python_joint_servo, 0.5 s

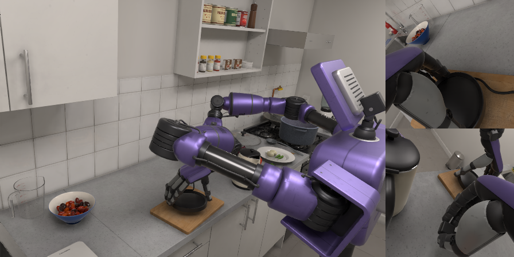R joints 100 22 -101 63 137 -82 -86, 794 -125 115, 0 1 -100, -53 85 1, 31, tips 26 53 217, 36 110 220, 7 112 219, -22 105 213, -48 109 191. L joints 109 28 -111 120 72 -101 142, 659 224 62, 1 1 -100, -62 -79 -2, 168, tips 26 19 216, 36 -176 220, 7 -183 220, -22 -178 213, -49 -177 182. Torso joints 468. Camera -146 1219 875, 60 -72 -34, -74 -66 10
right.servo_j([1.744, 0.388, -1.756, 1.106, 2.383, -1.425, -1.506])
right.gripper.move(0.031)
right.move_thumb(0.026, 0.053, 0.217)
right.move_index(0.036, 0.110, 0.220)
right.move_middle(0.007, 0.112, 0.219)
right.move_ring(-0.022, 0.105, 0.213)
right.move_little(-0.048, 0.109, 0.191)
left.servo_j([1.896, 0.481, -1.942, 2.092, 1.250, -1.770, 2.484])
left.gripper.move(0.168)
left.move_thumb(0.026, 0.019, 0.216)
left.move_index(0.036, -0.176, 0.220)
left.move_middle(0.007, -0.183, 0.220)
left.move_ring(-0.022, -0.178, 0.213)
left.move_little(-0.049, -0.177, 0.182)
torso.move(0.468)

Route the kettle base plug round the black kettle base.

right.servo_j([1.745, 0.390, -1.755, 1.109, 2.383, -1.423, -1.505])
right.gripper.move(0.016)
right.move_thumb(0.028, 0.067, 0.214)
right.move_index(0.036, 0.099, 0.217)
right.move_middle(0.007, 0.106, 0.217)
left.servo_j([1.872, 0.475, -1.952, 2.077, 1.227, -1.761, 2.484])
left.gripper.move(0.157)
left.move_thumb(0.024, 0.000, 0.220)
left.move_index(0.038, -0.169, 0.223)
left.move_middle(0.006, -0.170, 0.221)
left.move_little(-0.049, -0.178, 0.182)
